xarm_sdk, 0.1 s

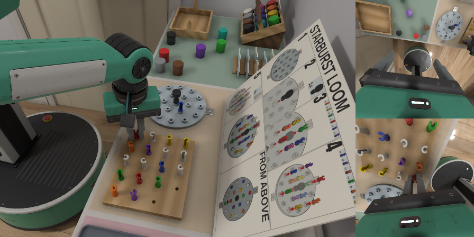R 595 -197 832, 0 0 -100, -89 -46 0, 11. L 551 155 1119, 0 0 -100, 0 -100 0, 110. Camera 756 -556 1302, -12 67 -73, 98 22 4
right.set_servo_cartesian([594.7, -197.4, 831.6, 179.9, 0.0, -62.7])
right.set_gripper_position(87)
left.set_servo_cartesian([551.1, 154.9, 1119.2, -180.0, 0.1, 0.0])
left.set_gripper_position(850)

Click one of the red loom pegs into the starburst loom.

right.set_servo_cartesian([596.8, -189.4, 856.2, 179.9, 0.1, -55.7])
right.set_gripper_position(0)
left.set_servo_cartesian([551.3, 155.0, 1119.1, -180.0, 0.1, 0.0])
